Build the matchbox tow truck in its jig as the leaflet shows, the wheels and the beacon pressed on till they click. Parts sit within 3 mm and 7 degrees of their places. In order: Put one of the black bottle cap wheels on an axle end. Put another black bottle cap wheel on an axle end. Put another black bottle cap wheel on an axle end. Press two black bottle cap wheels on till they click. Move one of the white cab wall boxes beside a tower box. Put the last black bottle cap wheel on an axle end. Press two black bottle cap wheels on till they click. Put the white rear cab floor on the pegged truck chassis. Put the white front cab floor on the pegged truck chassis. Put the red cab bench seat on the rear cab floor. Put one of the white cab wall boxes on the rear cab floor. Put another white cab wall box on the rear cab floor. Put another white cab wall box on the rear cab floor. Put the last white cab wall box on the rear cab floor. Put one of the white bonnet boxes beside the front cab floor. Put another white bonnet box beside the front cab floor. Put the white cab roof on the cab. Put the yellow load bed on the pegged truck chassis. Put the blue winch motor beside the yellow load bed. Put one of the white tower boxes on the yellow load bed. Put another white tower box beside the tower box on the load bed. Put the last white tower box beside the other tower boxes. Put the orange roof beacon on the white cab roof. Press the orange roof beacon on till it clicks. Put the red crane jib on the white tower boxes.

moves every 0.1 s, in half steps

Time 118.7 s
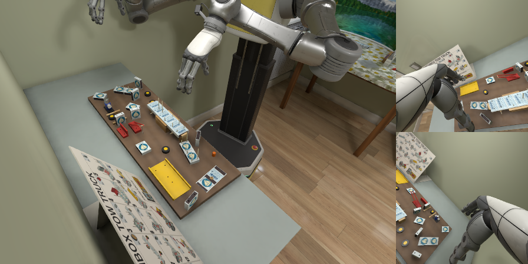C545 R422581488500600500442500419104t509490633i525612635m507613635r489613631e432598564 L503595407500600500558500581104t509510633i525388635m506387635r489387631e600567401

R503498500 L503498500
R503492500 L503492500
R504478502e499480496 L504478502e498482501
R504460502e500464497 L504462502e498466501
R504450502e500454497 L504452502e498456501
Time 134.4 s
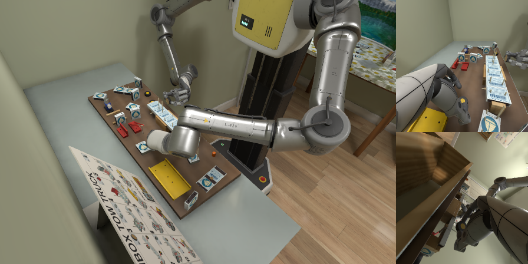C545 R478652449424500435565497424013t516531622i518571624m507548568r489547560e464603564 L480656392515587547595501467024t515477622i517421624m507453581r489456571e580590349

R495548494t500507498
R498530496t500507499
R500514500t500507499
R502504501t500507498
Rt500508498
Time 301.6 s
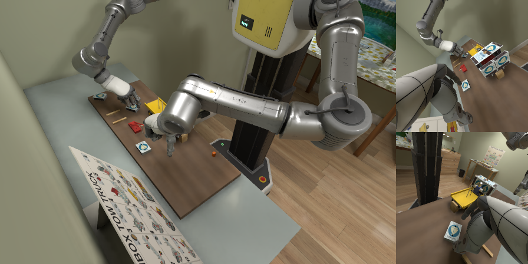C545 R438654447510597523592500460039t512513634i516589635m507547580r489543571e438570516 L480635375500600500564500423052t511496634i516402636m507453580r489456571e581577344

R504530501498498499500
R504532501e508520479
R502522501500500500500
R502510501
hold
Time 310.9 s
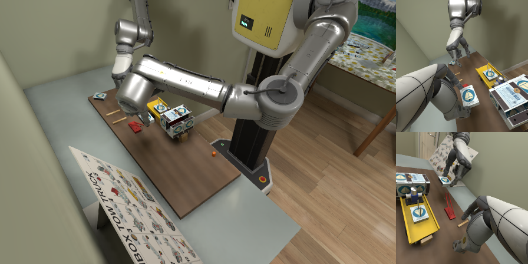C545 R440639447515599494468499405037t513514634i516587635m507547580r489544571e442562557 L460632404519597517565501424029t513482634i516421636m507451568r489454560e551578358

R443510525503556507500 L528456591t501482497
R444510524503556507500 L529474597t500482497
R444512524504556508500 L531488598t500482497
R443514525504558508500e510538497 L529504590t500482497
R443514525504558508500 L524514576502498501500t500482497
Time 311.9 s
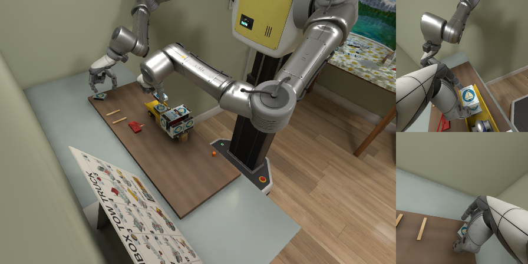C545 R408647460500600495402499480037t513514634i516587635m507547580r489544571e447581556 L469633435519597518567501425029t513482634i516421636m507451567r488453560e551583361

R448526522509556504500 L504498501t500482497
R457528519508550503500 Lt500482497
R471530514507538500500 Lt500482497
R484522508504522501500 Lt500482497
R495510504503510502500 Lt500482497
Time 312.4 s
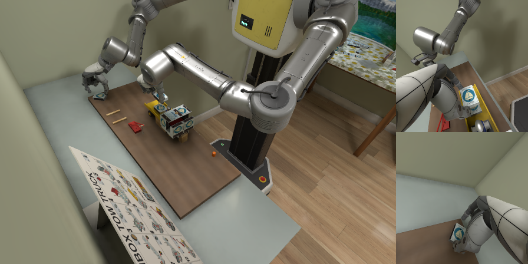C545 R398654464498600499401498514037t513514634i516587635m507547580r489544571e447587547 L469633435519597518567501425029t513482634i516421636m507451567r488453560e551583361

Lt500482497
Lt500482497
L503498500t500482497
R503508500t500499500i501502500 L501500498t500482497
R504522498 L500504497503498500500t500482497
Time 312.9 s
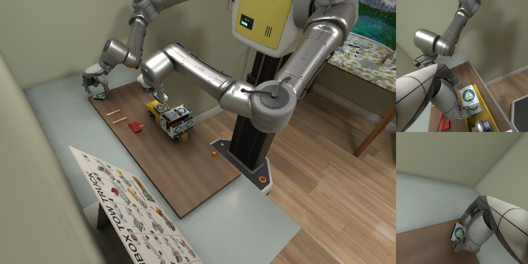C545 R398656464498600500401498514038t513514634i516588635m507547580r489544571e447588546 L469634434518597518567502425029t513482634i516421636m507451567r488453560e551583361

R504530498i500501500 L500506497t500482497
R504526498 L502504497503498500500t500482497
R503514500 L506504499t499482497
R503504500 L504506501t499482497
L504512501t499482497e495500504
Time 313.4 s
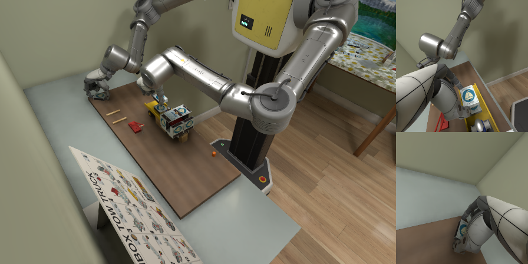C545 R399661464498600500401498514038t512513634i516589635m507547580r489544571e449592545 L469636434519596520567502426029t513482634i516421636m507451567r488453560e551585361

L503522500t499482497
L503530500t499482497i503517496
L503536500t499482497
L503532500t499482497
Rt500499500 L504524501t499482497
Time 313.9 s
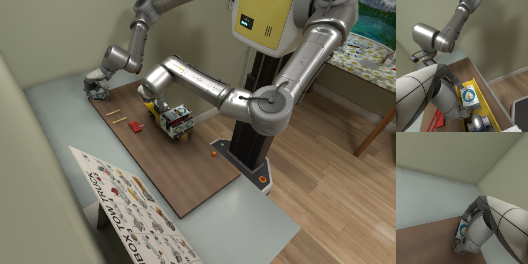C545 R399661464498600500401498514038t512513634i516589635m507547580r489544571e449592545 L469644434519596520567502426029t513482634i517422636m507451567r488453560e552588363

L503514500t499482497
Lt499482497
Lt499482497
Lt499482497
Lt499482497
R503498500t500502500i500496500 Lt499491499i500508499
R503500500t500503500i500495500 Lt500499500i500501500
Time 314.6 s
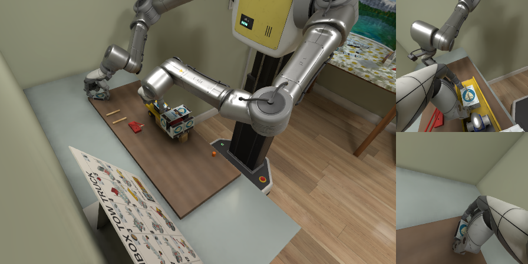C545 R399661464498600500401498514038t512513634i516586635m507547580r489544571e449592545 L468645434519596520568502426030t513482634i517421636m507451567r488453560e552589364

Ri500495500 L504498501t500501500i500499500
Ri500495500
Ri500495500 L503498500t500501500i501500500
Ri500495500 Lt500501500i500499500
Rt500498500i500495500 Lt499505500i500495500m500500501
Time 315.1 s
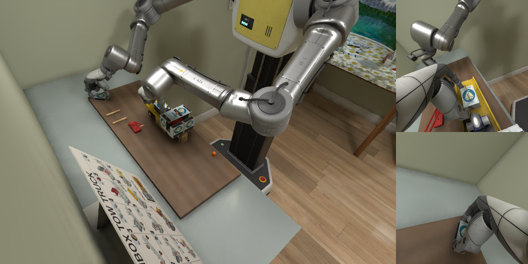C545 R399661464498600500401498514034t512513634i516579635m507547580r489544571e449592545 L469645434519596520567502426033t513485634i517418636m507451567r488453560e552589363

Ri500495500 Li499492500m500501506r500502505
Rt500501500i500499500 L502488501t499502500i499495500m500502508r501503507
Rt501508500i501494499m500500499r500500499 L502472501t500499500m500502508r501502508
Rt501515498i502488497m500500496r500500497 L506448499t500498500m500500506r500501506
Rt501520498i502484496 L508424496m500499504r500501504
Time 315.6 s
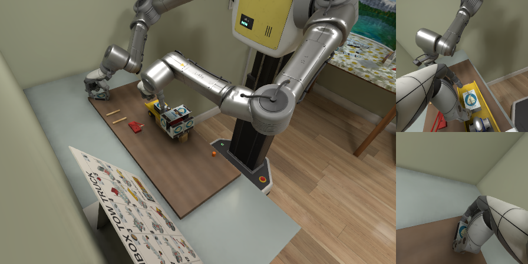C545 R399661464498600500401498514031t513514634i517576635m507547578r489544569e449592545 L469637434518596520568503426037t512487634i516412636m507453578r489456569e552586362

R504490501502498501500t501519498m500500497r500500497 L526420481498504503500t500499500
R506472499500496500500t501520497i501484496m500500497r500500497e490482500 L552432461495508507500m500500502r500500501
R516452494500484500500t501519497m500500497r500500497 L577456444495512507500r500500501
R529438491500464500500t501519497m500500497r500500497 L589480433495512507500
R540438489500450500500t501518497m500500497r500501497 L591500430494512508500e588484452
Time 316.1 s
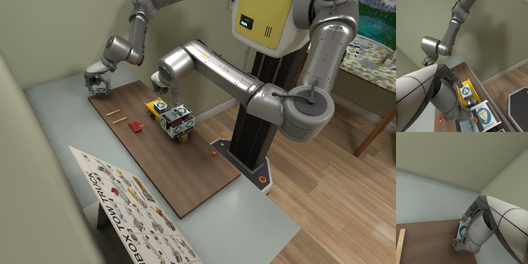C545 R402651462498600500400498496030t513516634i516576635m507547573r489544565e447586549 L485625421513598515561504421037t513486634i516412636m507453580r489457571e565578350

R549442486500446500500t501518497i503483496m500500497r500501497 L590512432494514508500
R556452483500444500500t501518497m500500497r500501497 L589522433495514507500
R559458483498442499500t501518497m500500497e495454531 L588528432495512507500
R563464481500442497500t501518498m500501497r500501498 L587536432495512507500
R564466479500444497500t501518498 L586542434494512508500
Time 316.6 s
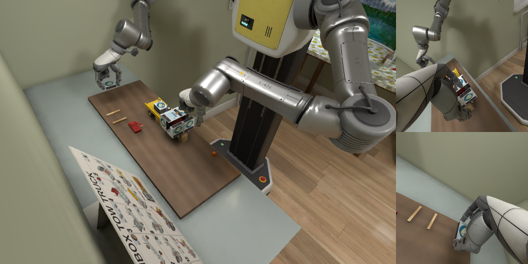C545 R417639457498600500416498446030t513515634i517576635m507548568r489546561e446574559 L507632403506599509552504415037t513486634i516412636m507453580r489457571e592576341

R567470479498444499500t501518498r500501499 L581550438494512508500
R568472480498442499500t501518497 L576558441496512509500
R568476480500442497500t501518497 L568562450497512508500
R568480477500444497500t501518497 L552562461497510505500
R568482477500444497500t501518497 L536558474497508505500
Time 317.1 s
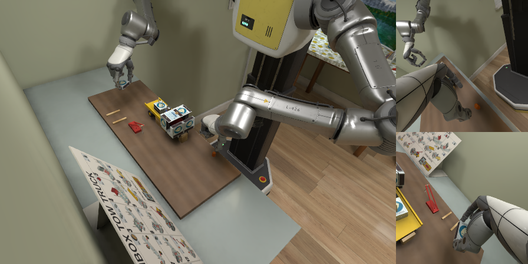C545 R435633451499600499454498411030t513516634i517576635m507548568r489546560e445566562 L524648389499600505542505410037t513486634i516412636m507453580r489457571e613577340

R569484478501442498500t501518497e486464485 L520548485
R571484479498442499500t501518497e485462480 L509530494499502502500
R569486478498444499500t501518498 L504512501
R571488477500444497500t501518498
R572490478501442498500t501518498
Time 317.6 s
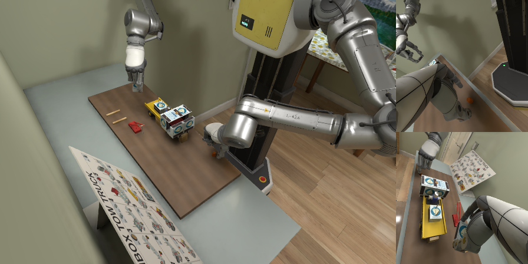C545 R454630445499600498504498400030t513515634i517576635m507548568r489546560e441557557 L525654388498600505541505409037t513486634i516412636m507453580r489457571e615580342

R572492478501442498500t501518497
R571494477500442497500t501518497
R571498477500444497500t501518497
R569504478501446498500t501518497
R557512482501456498500t501518497
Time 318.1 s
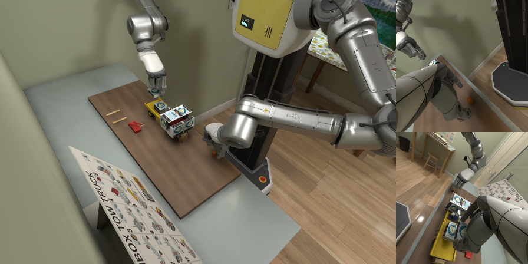C545 R472630439500600499553499415030t513516634i517576635m507548568r489546560e436550542 L525654388498600505541505409037t513486634i516412636m507453580r489457571e615580341

R534520490501476498500t502518497
R515520496t502518498
R506510502500498500500t502518498
Rt502518498
Rt502518497
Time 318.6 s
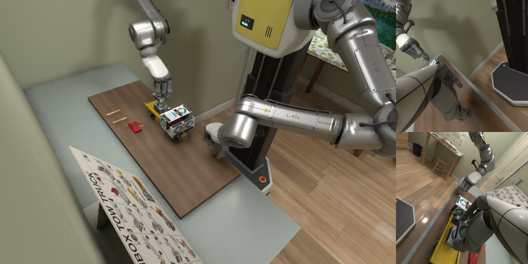C545 R475633438501600499558499419030t513516634i517576635m507548568r489546560e436552537 L525654388498600505541505409037t513486634i516412636m507453580r489457571e615580341

Rt502518497
Rt502518497
Rt502518497
Rt502518498 L498498503
Rt502518498
Rt502518498
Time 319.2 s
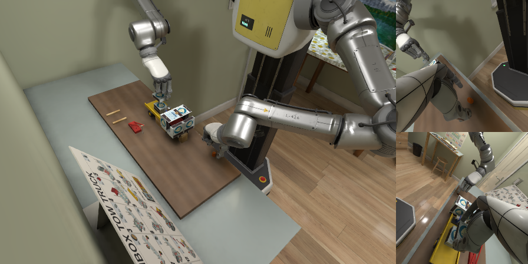C545 R475634438501600499558499419030t513516634i517576635m507548568r489546560e436552537 L525654388498600505541505409037t513486634i516412636m507453580r489457571e615580342

Rt502518497
Rt502518497
Rt502518497 Li500502500
R503500500502504501500t502518497 L502500501t501497500i500505500
R504500498500510503500t502518498 Lt501494500i500508500
R507502497502512504500t502518498 Lt502491500i500510500
R506502499502512504500 Lt502491500
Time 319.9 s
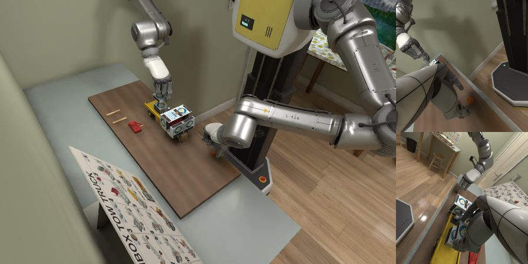C545 R475634437499600500553501415030t513516634i517576635m507548568r489546560e436554537 L525654388498600505541505409025t514479634i516422636m507453580r489457571e615580342

L502500501t502491500i500506499
R502502501 Lt500501500i500504499
R502504501 Lt500497499i501510498m500500498r500500499
R502504501 L500500503t500499500i500502500m499500500r501500500
R502506501 L503514502t500496500r500500501
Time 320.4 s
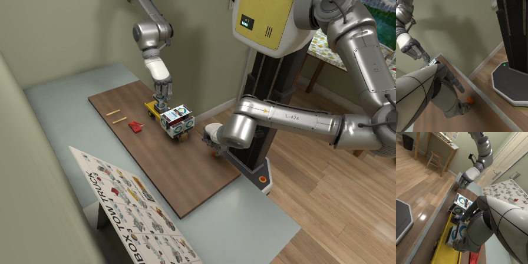C545 R475635437498600501551501414030t513516634i517576635m507548568r489546560e436556537 L525655388498600505541505409015t515473634i517430635m507453580r490457571e615580342

R503508502 L505526503t500497501i499498501m500500501r500500501e490510503
R503518502 L505528503t500497499i500504499r500500499
R502528501 L500520503t501490498i501511498m500500497r500500497
R502530501 L500512503t500499500i500499500m499500500r499500500
R502522501 Lm500500501r500500501
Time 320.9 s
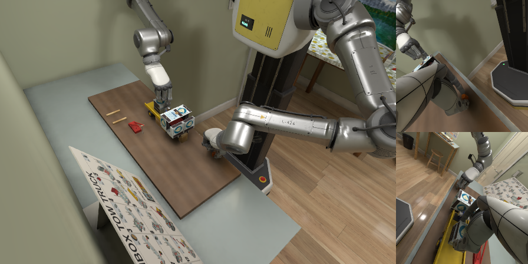C545 R475641437498600501551501414030t513515634i517576635m507548568r489546560e437560536 L525660388498600505541505409008t516467633i517433634m506453579r489457570e614583342

R502512504
hold
R502500501
L502498501
hold
hold
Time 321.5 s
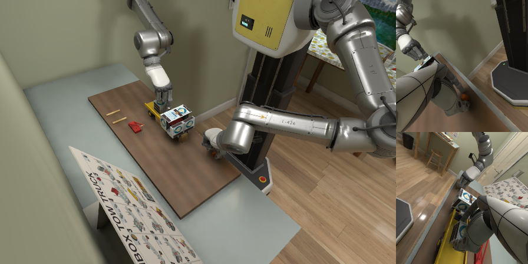C545 R475642437498600500551501414030t513515634i517576635m507548568r489546560e437562536 L525660388498600505541505409013t515470634i517429635m507453580r490457571e614583342

R502498501t501509499i500492498 L502500501498502499500t501496500i500502500
Rt500499500i500499500 Lt501495500i500503500
Ri500501500 L499500502t501495500i500503500
Lt501496500i500503500
R500498503t500501500i500501500 Lt501497500i500503500
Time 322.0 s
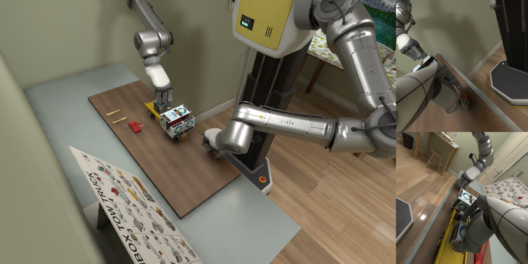C545 R475642437498600500551501414034t512513634i517578635m507548568r489546560e437562536 L525661388498600504540504409005t516464634i517432635m507453580r490457571e614583342

Rt500499500 Lt501496500i500504500
Rt499496500i500505500m500500501r500500501 Lt501497500i500504500
R502496501t499496500i500510500m500499506r500498505 Lt500499500i500504500
R502484501t500498500m500498508r500499506 L502498501t500496499i500504499m500500499
R500472500500504500500t500502500i500505500m500498508r500499506e497478498 Lt501491497i502508497m500500497r500500497
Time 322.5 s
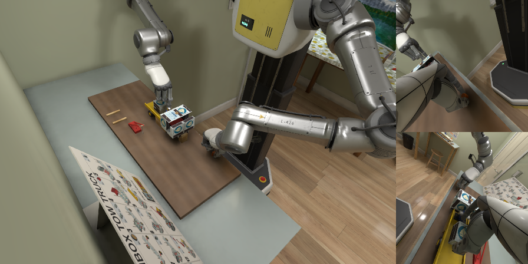C545 R475640437498600500551501414041t512510634i516587635m507547574r489545565e437561536 L525661388498600504540504409002t516462634i517435636m507453580r490457571e614583342

R492460497500518497500t501503500i500501500m499500506r500499506 Lt501486495i502512495m500500496
R483456493502536494500t501504500m499501504 L502496501t501486495r500500497
R469466488501548491500r500499503 L500482503t501487496i502513496m500500497r500500497
R460478484501552491500 L499462504500498500500t501487496m500500497r500500497
R455492480500552490500m500500501 L491440509500496500500t501487496m500500497r500500497
